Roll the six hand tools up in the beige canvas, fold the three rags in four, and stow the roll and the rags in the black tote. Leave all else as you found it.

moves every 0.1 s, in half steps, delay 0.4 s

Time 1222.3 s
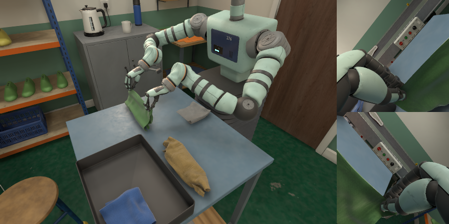C537 R449619456471594482424466444000t512532606i515544606m505544606e471588551 L476619413471594482583534544000t512470605i518460605m504457606e568602390

R524520515493500512500 L525520516493500512500e523520505
R525520516493500512500 L525522513493500512500e523520505
R527520514493500512500 L525522513493500512500e523518505
R524520515494500513500 L525520516493500512500e520518505
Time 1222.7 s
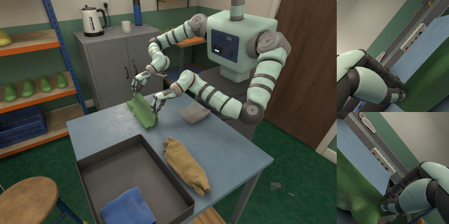C537 R454625460462589476428455447000t512532606i515544606m505544606e474595556 L481625417462589476579545541000t512470605i518460605m504457606e574608390

R524520515494500513500 L525520516493500512500e519518507
R525520513493500512500 L524520515493500512500e521516508
R527522514493500512500 L525520513493500512500e521514508
R524520515493500512500 L525520513493500512500e519514507
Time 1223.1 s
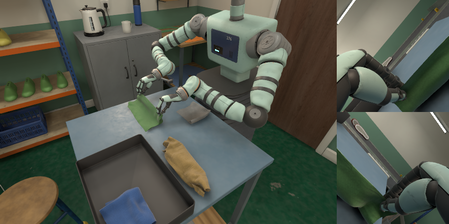C537 R460630463453583471434445450000t512532606i515544606m505544606e479603561 L487630420453583471574555538000t512470605i518460605m504457606e581613392

R520516513494500510500 L520516513495500508500e515512507
R515512510496500507500 L514512508496500507500e508508505
L508506505
hold
